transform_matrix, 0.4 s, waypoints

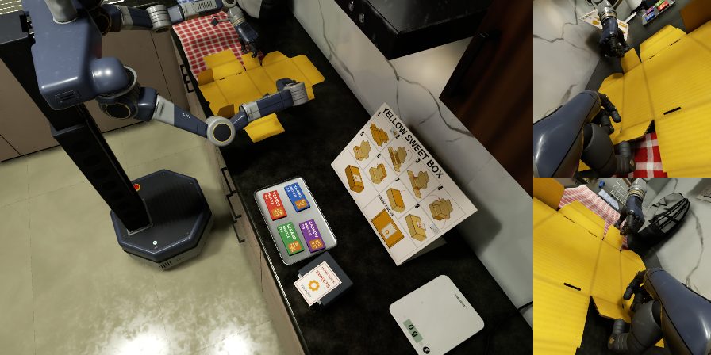R 643 -140 43, 6 23 -97, 24 94 24, 19, tips 16 23 105, 17 70 107, 6 43 74, -10 40 66, -21 39 60. L 643 154 43, 6 -23 -97, -23 94 -24, 18, tips 16 -23 105, 17 -70 108, 6 -43 75, -10 -41 66, -21 -39 60. Base. Camera 129 -1045 1067, 24 48 -84, 90 -44 0
right matrix: -0.969 0.237 0.064 0.643 0.246 0.942 0.228 -0.140 -0.006 0.237 -0.971 0.043; gripper: 0.019; thumb: 0.016 0.023 0.105; index: 0.017 0.070 0.107; middle: 0.006 0.043 0.074; ring: -0.010 0.040 0.066; little: -0.021 0.039 0.060
left matrix: -0.970 -0.235 0.059 0.643 -0.242 0.943 -0.228 0.154 -0.002 -0.235 -0.972 0.043; gripper: 0.018; thumb: 0.016 -0.023 0.105; index: 0.017 -0.070 0.108; middle: 0.006 -0.043 0.075; ring: -0.010 -0.041 0.066; little: -0.021 -0.039 0.060
base: 0.000 0.000 0.000

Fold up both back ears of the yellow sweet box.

right matrix: -0.970 0.237 0.059 0.642 0.244 0.941 0.234 -0.116 0.000 0.241 -0.971 0.059; gripper: 0.011; thumb: 0.018 0.030 0.104; index: 0.017 0.069 0.107; ring: -0.009 0.040 0.066
left matrix: -0.970 -0.235 0.054 0.643 -0.241 0.942 -0.232 0.132 0.003 -0.238 -0.971 0.059; gripper: 0.013; thumb: 0.019 -0.029 0.105; index: 0.017 -0.069 0.108; middle: 0.006 -0.044 0.075; ring: -0.010 -0.040 0.066
